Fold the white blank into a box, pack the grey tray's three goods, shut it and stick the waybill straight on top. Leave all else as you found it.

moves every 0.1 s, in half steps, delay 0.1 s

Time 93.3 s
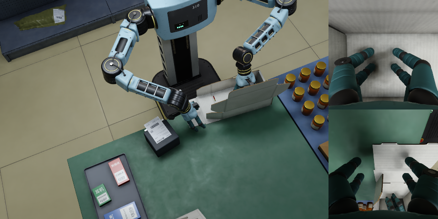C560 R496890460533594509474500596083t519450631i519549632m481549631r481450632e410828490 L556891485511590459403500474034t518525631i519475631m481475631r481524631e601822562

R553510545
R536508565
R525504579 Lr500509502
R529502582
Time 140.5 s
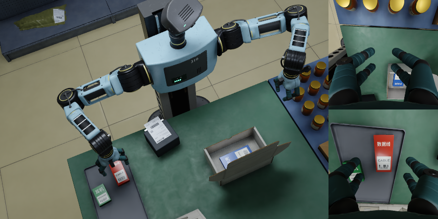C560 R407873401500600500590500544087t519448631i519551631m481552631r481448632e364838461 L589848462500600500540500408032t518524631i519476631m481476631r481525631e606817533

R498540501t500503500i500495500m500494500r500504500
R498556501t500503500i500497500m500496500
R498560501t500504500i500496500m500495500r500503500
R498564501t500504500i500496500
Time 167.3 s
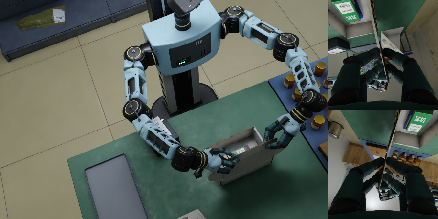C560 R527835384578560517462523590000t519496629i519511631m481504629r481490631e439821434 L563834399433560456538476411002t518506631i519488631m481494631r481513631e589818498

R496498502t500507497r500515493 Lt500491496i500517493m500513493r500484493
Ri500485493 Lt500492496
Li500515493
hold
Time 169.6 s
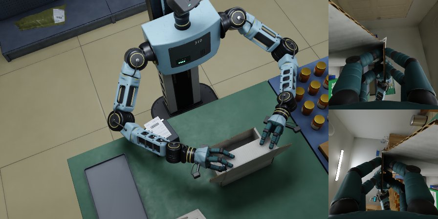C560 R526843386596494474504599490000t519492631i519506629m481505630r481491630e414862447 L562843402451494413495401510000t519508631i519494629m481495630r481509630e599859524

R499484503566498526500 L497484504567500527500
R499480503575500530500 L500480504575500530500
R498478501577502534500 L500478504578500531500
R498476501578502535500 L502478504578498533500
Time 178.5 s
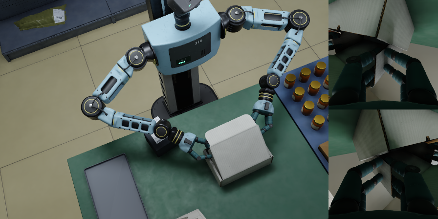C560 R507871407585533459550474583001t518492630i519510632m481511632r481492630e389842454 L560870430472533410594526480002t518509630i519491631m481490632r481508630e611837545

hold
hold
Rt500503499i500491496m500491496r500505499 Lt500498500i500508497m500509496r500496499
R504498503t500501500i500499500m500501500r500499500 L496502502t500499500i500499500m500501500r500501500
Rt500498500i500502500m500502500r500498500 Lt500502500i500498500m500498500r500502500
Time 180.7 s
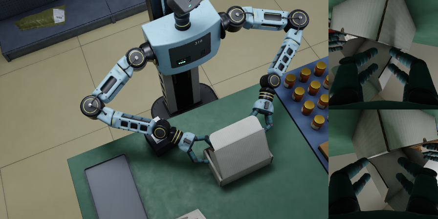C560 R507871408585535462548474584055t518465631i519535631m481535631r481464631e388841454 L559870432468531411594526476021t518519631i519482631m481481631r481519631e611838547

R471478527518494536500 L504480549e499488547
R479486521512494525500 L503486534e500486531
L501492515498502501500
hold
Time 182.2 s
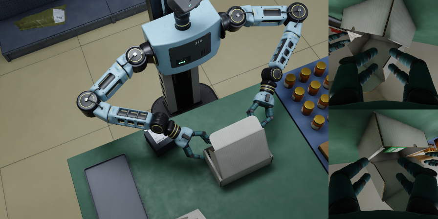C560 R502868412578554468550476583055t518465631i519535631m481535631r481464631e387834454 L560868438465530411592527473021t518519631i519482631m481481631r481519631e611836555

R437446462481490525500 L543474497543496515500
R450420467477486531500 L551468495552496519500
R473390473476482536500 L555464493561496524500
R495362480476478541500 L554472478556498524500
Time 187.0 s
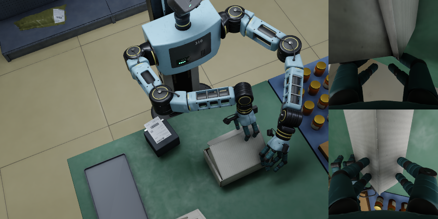C560 R546860426509598480461522589050t518467631i519533631m481533631r481467631e465814442 L568879395464571439587549506021t518519631i519482631m481481631r481519631e595829504

R499500498t500501500i500500501m500500501r500502500
R505506487507500501500t500499500i500501500m500501500r500501500
R511514472513500505500i500502500m500502500r500500501
R511530472508500503500t500498500r500498501
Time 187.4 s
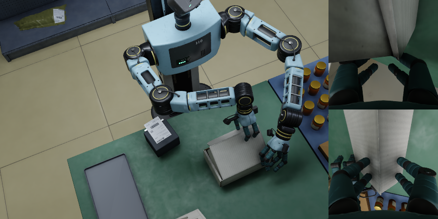C560 R546860426508598481461521590050t518468631i519534631m481534631r481468630e466815442 L568878395464571439587549506021t518519631i519482631m481481631r481519631e595829504

R505546482495500498500
R497554499483500493500t500498500r500497500 Li500499500
R490554512474500488500
R491540513480500490500i500497500
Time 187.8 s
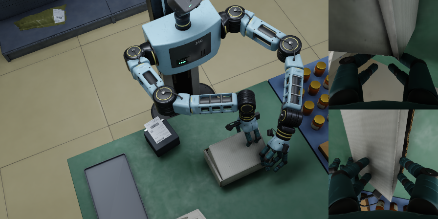C560 R548865423507598483461519590055t518466631i519538631m481537631r481466631e467818443 L568878395464571439587549506021t518519631i519482631m481481631r481519631e595829504

Ri500496500m500496500r500499500
R496510502i500495500
Rm500495500
Ri500494500
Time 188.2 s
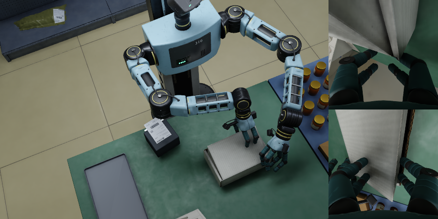C560 R547871425512595473462530587058t518464631i519538631m481538631r481463631e463819440 L568878395464571439587549507021t518519631i519482631m481481631r481519631e595829504

R498500501t501502501m500494500r500502500
Ri500493500
Rm500494500
Ri500493500m500494500r500503500
Rt500503500
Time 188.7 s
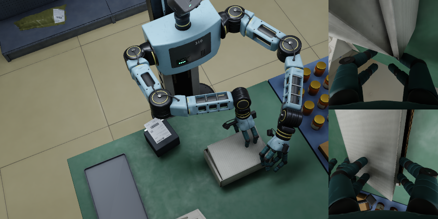C560 R547871425512595472462530587058t519463631i519537631m481537631r481462631e463819440 L568878395464571439587549507021t518519631i519482631m481481631r481519631e595829504

Rt500504500m500494500r500504501
R500500496500500500500
Ri500493499m500493500r500505500
Rt500504500r500505500
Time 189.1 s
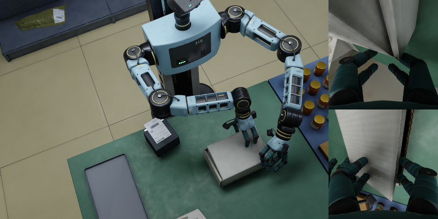C560 R547871425512595472462531587057t519464631i519536632m481536632r481463631e463819440 L568878395464571439587549506021t518519631i519482631m481481631r481519631e595829504

Ri500492499r500505500
Rt499504500
Rm500494499r500505500
hold
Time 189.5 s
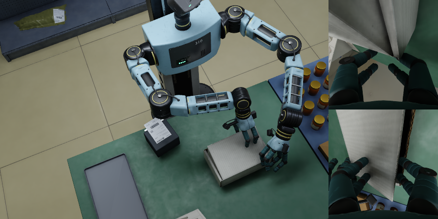C560 R547871425512595472462531587055t519465631i519535631m481535632r481464631e463819440 L568878395464571439587549507021t518519631i519482631m481481631r481519631e595829504

Ri500493499
R499500503508500503500
R495498509522500509500t500503499
R494502514536500514500m500494498r500505499
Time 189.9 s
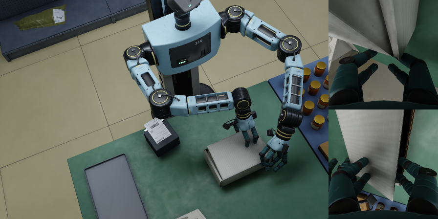C560 R547871425512596474462529588054t518465631i519535631m481535631r481464631e463819441 L568878395464571439587549507021t518519631i519482631m481481631r481519631e595829504

R493512517542500517500
R493522517537500515500m500495498
R492530515529500513500t500506499m500496499r500508499 L498498501
R495528512520500508500t501506500
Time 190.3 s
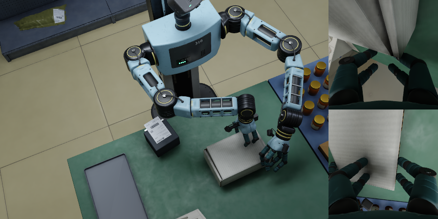C560 R546873427503600494460507592052t518464631i519533631m481533630r481463631e468821442 L568879395464571440587549506021t518519631i519481631m481481631r481519631e595829504

R495520507i500498499m500499500r500507500
R495496504i500503500m500503501
R496466502t500501500i500505500m500504501
R496454502t500498500i500505501m500504501r500499500
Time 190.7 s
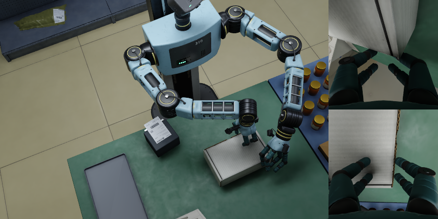C560 R545875428500600500460500592046t519469631i519531630m481532630r481470631e470823443 L568879394464571440587549506021t518519631i519481631m481481631r481519631e595829504

Rt500496501r500495501
R496482502
hold
hold
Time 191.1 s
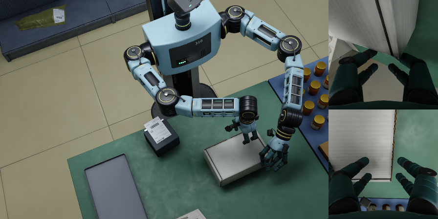C560 R545870428500600500460500592053t519465631i519535631m481535631r481466631e470821444 L568879394464571439587549506021t518519631i519481631m481481631r481519631e595829504

hold
R481468503508506498500t500505499i500495500m500495500r500505499 L498450505499506494500t500506500i500494500m500494500r500507500
R461442506520516495500 L499408507497516486500t500507500i500493500m500493500
R423442511539532492500t500505500i500495500m500495500r500505500 L502402517494540465500i500494500m500494500
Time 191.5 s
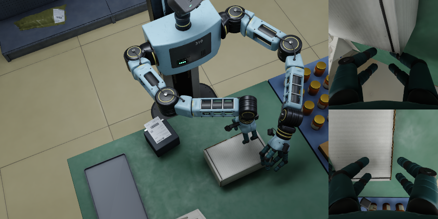C560 R544868429501600502462498592050t519467631i519533631m481533631r481467631e469820444 L568875395464571440588548505026t518521631i519479631m481479631r481521631e595828504

R390462516555544489500t500505500i500495500m500495500r500505500 L503428525491564444500
R368480518565554488500t500505500i500495500m500495500r500505500 L505454529491582431500
R359486518570560488500t500501500i500498500m500498500r500502500 L506464530491592427500
R356488519571562490500t500505499i500492498m500492498r500507498 L507466532492596428500
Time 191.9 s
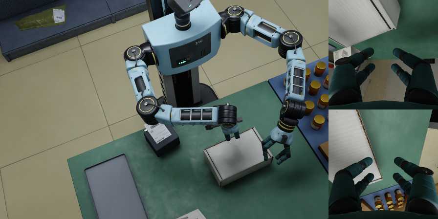C560 R527861431511595530485472595039t519473631i519528631m481528631r481473631e452822436 L569863399467580449593519470035t518526631i519475631m481475631r481525631e595821504

R356488524572562492500t500502500i500497500m500497500r500502500 L509466536493600430500
R357490526572562492500t500505499i500492499m500493499r500507499 L509466536495602436500
R357490526570564493500t500499501i500501501m500501501r500499501 L509466536499604438500
R358492525570564493500 L509466536500606442500
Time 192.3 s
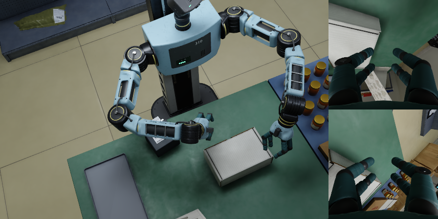C560 R504859435533575557514437576030t519476630i519522631m481523630r481477630e422832435 L571858404475589462561484423035t518526631i519474631m481475631r481525631e593817502

R357492526571564494500 L509466536502606445500
R358490527571564494500 L509466536507608450500
R358490527568564493500m500501500 L510466535508610454500
R358490529568566493500r500499500 L509466536513612458500
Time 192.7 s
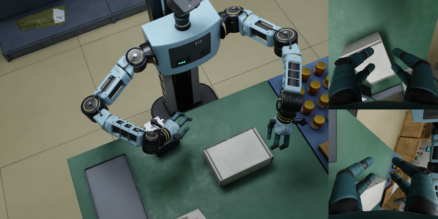C560 R484857439556552564532415542034t519474631i519525631m481525631r481475631e392836449 L572853409485596475507475403035t518526631i519474631m481475631r481525631e589812499

R358490529566566494500 L511466537515614463500
R361490530565566492500 L511468537520614468500
R369490528561562492500e449416641 L510468535522608472500
R408492521544544494500 L508478525517578480500
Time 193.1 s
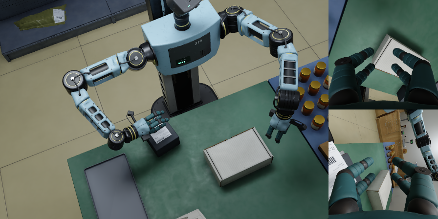C560 R460855443581527552535407494034t519474632i519525631m481525631r481475631e372824475 L574847416495599490441489420035t518526631i519474631m481475631r481525631e584808496

R450494511 L505488515
R483498506510508497500
hold
hold
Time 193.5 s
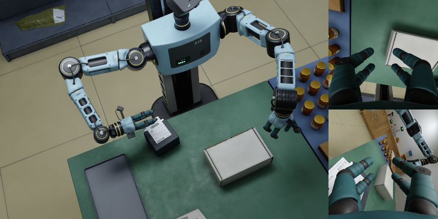C560 R449854445591515540529409469034t519474632i519525631m481525631r481475631e368817487 L575845419502600498417501444035t518526631i519474631m481475631r481525631e580807494

hold
hold
hold
R504500503 L504500505
R504500505
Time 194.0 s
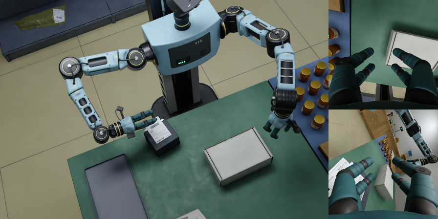C560 R449854445591515540529409469034t519474632i519525631m481525631r481475631e368817487 L575845419502600498417501444035t518526631i519474631m481475631r481525631e580806494

L503500505
hold
hold
hold
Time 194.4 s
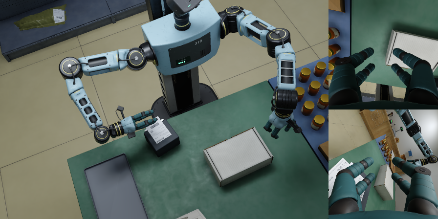C560 R449854445591515540529409469034t519474632i519525631m481525631r481475631e368817487 L575845419502600498417501444035t518526631i519474631m481475631r481525631e581807495

B500500496
B500500482
B500500464
B500500451
B500500449
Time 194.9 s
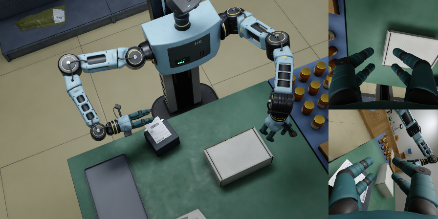C560 R444854447592515535527409468034t519474632i519525631m481525631r481475631e366817494 L569845414502600498414500448035t518526631i519474631m481475631r481525631e578807489

B500500456
B500500472
hold
hold
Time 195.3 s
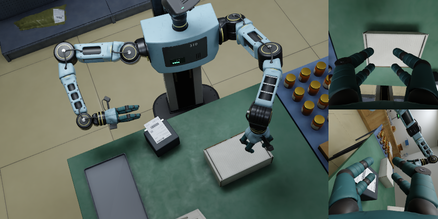C560 R432854453596515522523409464034t519474632i519525631m481525631r481475631e360817509 L551845404502600498408501460035t518526631i519474631m481475631r481525631e571807477

hold
hold
hold
R497536508t500506500i500495500m500495500r500505500
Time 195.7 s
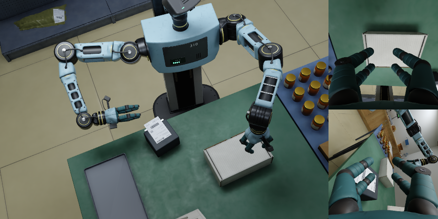C560 R432854453596515523523409464034t519474632i519525631m481525631r481475631e360817509 L552845404501600498408501460035t518526631i519474631m481475631r481525631e571807477

R496572511498502501500
R498600514m500495500r500505500
R504604513t500504499i500494499m500495499r500505499
R520586513501502502500t500501500i500499500m500499500r500502500
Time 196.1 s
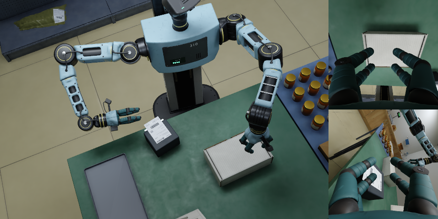C560 R431863454596515522522409465025t519480632i519521631m481521631r481479631e360818507 L551845404502600498408501460035t518526631i519474631m481475631r481525631e571807477

R534562510
R542536508
R546518508
R546508507
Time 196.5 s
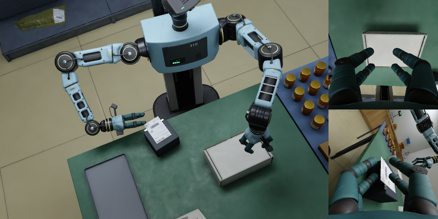C560 R436876455597515521522409464022t519481631i519519631m481520631r481481631e361822501 L551845404502600498408501460035t518526631i519474631m481475631r481525631e571807477

R543504506
R531502505
hold
hold
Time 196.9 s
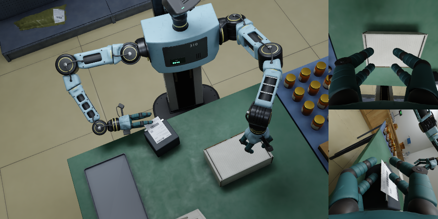C560 R443877456596516521523409464022t519481631i519519631m481520631r481481631e361824499 L551845404502600498408501460035t518526631i519474631m481475631r481525631e571807477

hold
hold
Rt500506500i500495500m500495500r500505500
hold
Rt500506500i500495500r500505500
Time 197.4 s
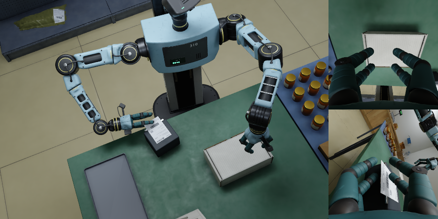C560 R443877456596516521523409464018t519483632i519518631m481518631r481482631e361824499 L551845404502600498408501460035t518526631i519474631m481475631r481525631e571807477

Rt500506500i500494500m500495500r500505500
Rt500506500i500495500m500495500r500505500
Rt500506500i500495500m500495500r500505500
Rt500506500i500494500m500495500r500505500
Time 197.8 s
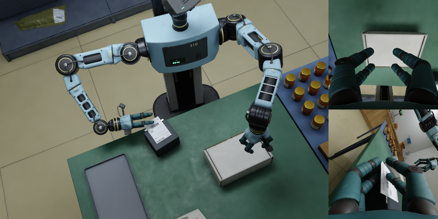C560 R443877456596516521523409464005t519491632i519512631m481512631r481488631e361824499 L551845404502600498408501460035t518526631i519474631m481475631r481525631e571807477

Ri500495500m500495500r500505500
Ri500494500m500495500r500505500
R503488501501500502500m500495500r500505500
R503476501504500505500t499505498i500495497m500496498r500504498
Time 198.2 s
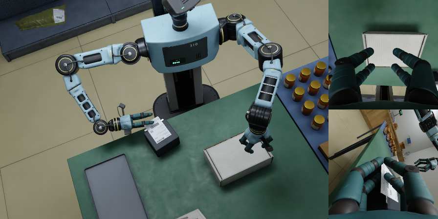C560 R443877456596516521523409464000t519494632i519508632m481509632r481492632e361824499 L551845404502600498408501460035t518526631i519474631m481475631r481525631e571807477

R506456499507500505500i500494496m500495497r500505497
R507438496509500505500i500495497m500496497
R505424496509500505500r500504498
R505414496509500505500t500504498
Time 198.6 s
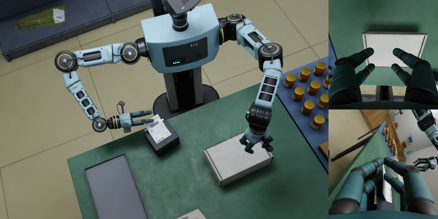C560 R444870455596518522525412460000t518495632i519508631m481507631r481494631e361822502 L551845404501600498408501460035t518526631i519474631m481475631r481525631e571807477

R506396495509500505500e500482527
R514388488509500505500e499490521
R548412476509502505500t500503498e501512484
R586448462509504505500i500495497
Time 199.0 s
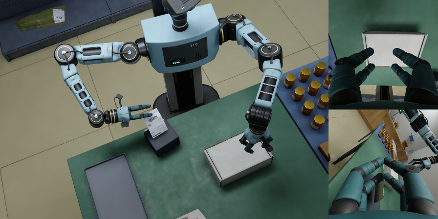C560 R445853453595520523528415456000t518495631i519508631m481508630r481494631e360818506 L551845404502600498408501460035t518526631i519474631m481475631r481525631e571807477

R614476451508506503500
R625488446508508503500i500496498
R627492446508508503500
R627492446508508503500
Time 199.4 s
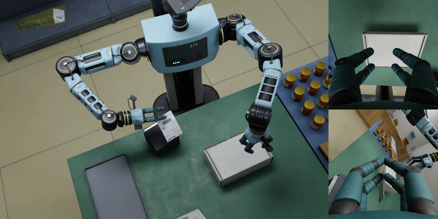C560 R463849445595522522530418451000t518495631i519508631m481508630r481494631e362825494 L551845404502600498408501460035t518526631i519474631m481475631r481525631e571807477

R627492446508510503500t500502499e558558387
R629494446509510505500
R629494446509510505500
R630494447507508505500
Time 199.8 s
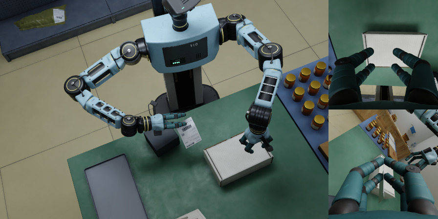C560 R484848436595523519530422445000t518495631i519508631m481508630r481494631e370836476 L551845404502600498408501460035t518526631i519474631m481475631r481525631e571806477

R630494447507510505500i500496498
R630494447507510505500
R630494447509510505500
R629496446509508505500
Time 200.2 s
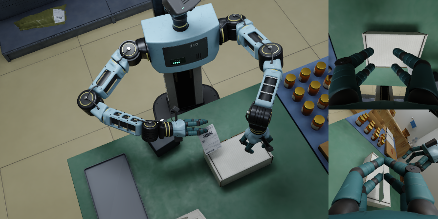C560 R506847426595525517530426440000t518495631i519508631m481508630r481494631e386839459 L551845404502600498408501460035t518526631i519474631m481475631r481525631e571806478

R629496446507508505500
R620496450507508505500
R586498467
R548498483
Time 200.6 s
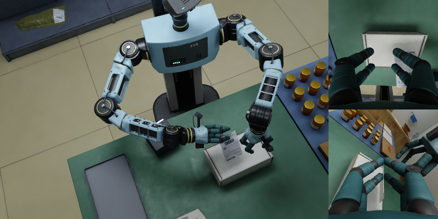C560 R527846417595527515530430435000t518495631i519508631m481508630r481494631e405838448 L552845404502600498408501460035t518526631i519474631m481475631r481525631e571806478

hold
hold
hold
hold
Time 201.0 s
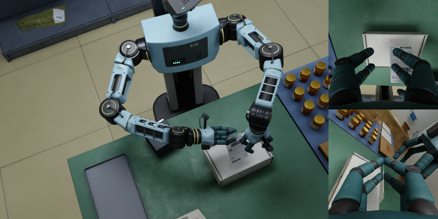C560 R530846416595527513529430435000t518495631i519508631m481508630r481494631e411837446 L552845404501600498408500460035t518526631i519474631m481475631r481525631e571806478

R500532500t500502499 L478518495
R500562500500502500500 L457538490
R497576504i500497499 L445558487
R495570507 L448568490
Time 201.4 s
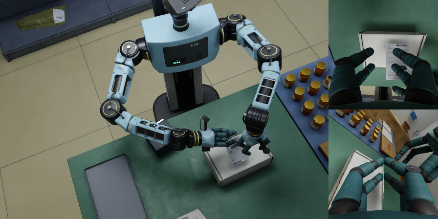C560 R530852416595527513529430434000t518495631i519508631m481508630r481494631e411839446 L548848403502600498408501460035t518526631i519474631m481475631r481525631e569807476

R492558515 L456574497
R493552521i500497498 L464578500
R492548524 L470580503
R493544521 L476582505
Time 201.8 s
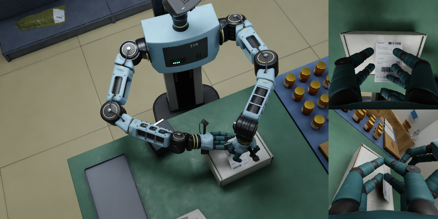C560 R529862418596527512528430434000t518495631i519508631m481508630r481494631e410845448 L540861401502600498409501460035t518526631i519474631m481475631r481525631e567813474

R495530516 L485570505
L491556504
R498504505 L498544505
L498538505
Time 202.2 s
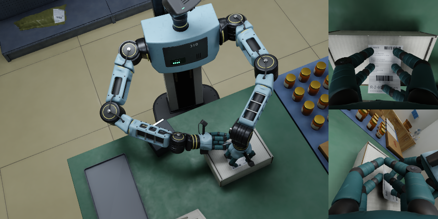C560 R528867420596527512528430434000t518495631i519508630m481508630r481494631e408847449 L538873402502600498408501460035t518526631i519474631m481475631r481525631e567818473

L500526504
hold
hold
hold
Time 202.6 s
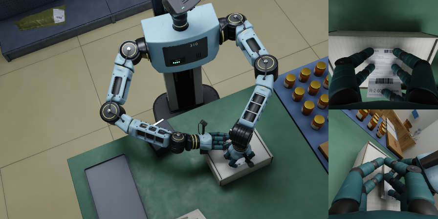C560 R528868420595527512528430434000t518495631i519508630m481507630r481493631e408848449 L537875402501600498408500460035t518526631i519474631m481475630r481525630e568820473

Lr500500501
hold
Lr500500502
Rt500497500i500501500m500501500r500501499 Lm500499502
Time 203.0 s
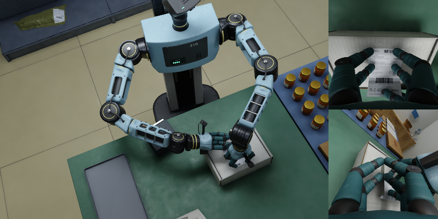C560 R528868420595527513528430434000t518495631i519508630m481507630r481492631e408848449 L537875402501600499408500460035t518526631i519474631m481475630r481525630e567820473

R501496502t500487501i500510501m500510501r500491500
R501494502t500480501i500518501m500517501r500484500 Lm500500502r500501502
Rt500481500i500518501m500517501r500484500
R502494504i500512500r500487499
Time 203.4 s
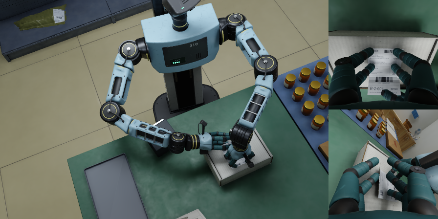C560 R528867420596527512528430434022t518481632i519519631m481517631r481482632e408848449 L537875402501600499408500460035t518526631i519474631m481474631r481525631e567820473

Ri500505500r500491499 L501516502497500499500
R500494504t500499500r500493499 Lr500502501
R500494504r500495499
Rt500501500r500497499
